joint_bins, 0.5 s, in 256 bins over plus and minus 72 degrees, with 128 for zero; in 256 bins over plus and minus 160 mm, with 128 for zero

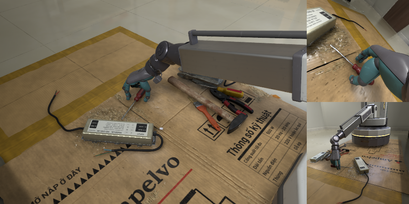R joints 8 69 308 35 -45 -57, 859 -29 23, -3 5 -100, 87 49 0, 53, tips 15 13 122, 23 81 123, 7 81 123, -9 32 78, -18 32 70. Torso joints 10. Camera 325 434 655, 51 -53 -68, -72 -69 0

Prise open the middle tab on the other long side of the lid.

128 128 121 108 142 154 144 128 128 128 128 128 128 128 128 128 128 128 128 128 128 128 128
